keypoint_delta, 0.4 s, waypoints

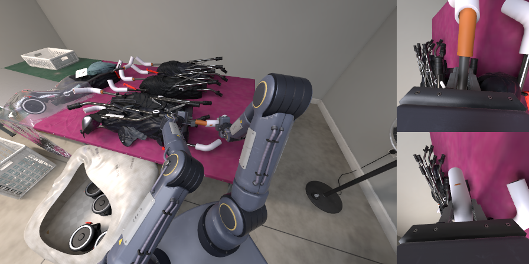R 124 561 584, -16 50 85, 2 86 -51, 39. L -51 557 604, 39 57 72, -15 81 -56, 19. Camera 1507, 0 74 67, 100 0 0

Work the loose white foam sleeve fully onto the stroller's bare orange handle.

R500500500502486508501512493 L500502510501491505499506494
